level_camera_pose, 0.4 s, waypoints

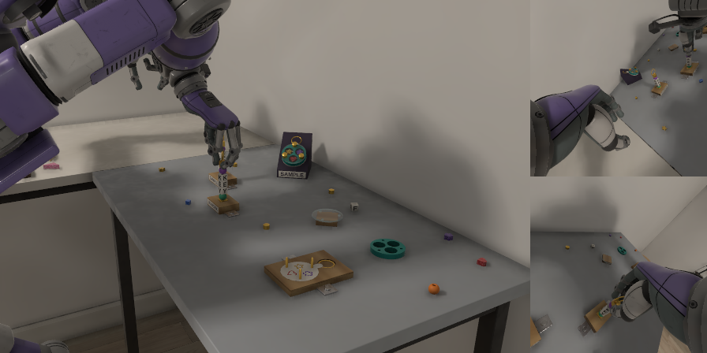R -84 314 968, 0 100 -1, 79 -1 -61, 11, tips 15 34 124, 24 60 125, 6 59 125, -10 42 56. L -280 214 1260, 0 100 0, -100 0 -9, 36, tips 15 -21 125, 24 -72 125, 6 -72 125, -10 -40 66. Base. Camera 1214, 0 34 94, 100 0 0
R479578492500600499579499439011t500500500i500500500m500500500r500500500 L430553565500600500400500491036t500500500i500500500m500500500r500500500 B500500500

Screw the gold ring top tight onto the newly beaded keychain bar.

R479578492501600500598499517012t500499499m500502500r500499500 L430553565500600500400500491037t500499500
